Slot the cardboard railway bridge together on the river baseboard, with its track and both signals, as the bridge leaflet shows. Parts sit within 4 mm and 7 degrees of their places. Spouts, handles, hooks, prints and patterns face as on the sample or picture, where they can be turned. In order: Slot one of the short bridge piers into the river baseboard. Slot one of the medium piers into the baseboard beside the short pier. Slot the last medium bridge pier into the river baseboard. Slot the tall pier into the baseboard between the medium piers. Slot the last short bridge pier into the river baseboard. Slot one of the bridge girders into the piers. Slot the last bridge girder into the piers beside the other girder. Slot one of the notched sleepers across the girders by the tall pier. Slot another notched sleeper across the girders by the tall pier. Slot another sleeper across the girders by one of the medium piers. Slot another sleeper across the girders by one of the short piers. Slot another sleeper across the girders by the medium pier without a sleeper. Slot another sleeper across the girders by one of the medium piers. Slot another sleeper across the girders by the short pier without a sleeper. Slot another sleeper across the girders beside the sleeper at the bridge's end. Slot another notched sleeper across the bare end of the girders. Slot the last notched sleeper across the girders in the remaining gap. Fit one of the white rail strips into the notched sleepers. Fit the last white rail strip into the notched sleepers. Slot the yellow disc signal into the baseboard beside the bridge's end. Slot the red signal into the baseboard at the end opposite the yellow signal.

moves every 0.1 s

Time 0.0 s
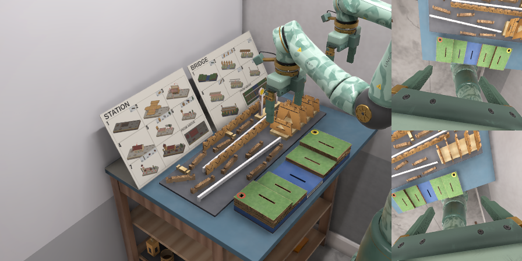C536 R605673572500600501574499567110e667628535 L552673513500600500574499567110e588631451

hold
B500502501
B498507502
B497514504
R499499498 B495521507
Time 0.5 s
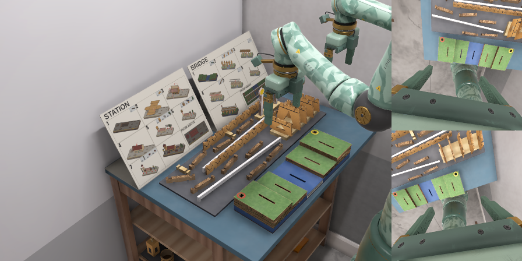C536 R602673568500600500574500567110e665628533 L550673509500600500574500568110e586631448

B494528509
B492533511
B491537512
B491540513
B491543514
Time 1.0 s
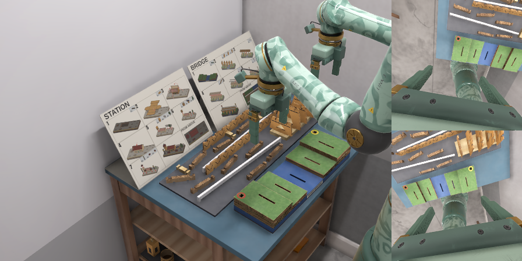C536 R587673550500600500571499571110e652628519 L537673488500600500571500571110e577631431

B490544514
B490543514
B490542513
B491539513
B492535511
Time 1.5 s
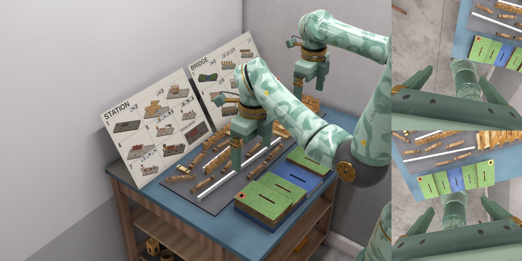C536 R570673528501600501567499574110e637628500 L524673464500600501567499574110e566631408

B493529510
B495523508
B496517506
B498510503
hold
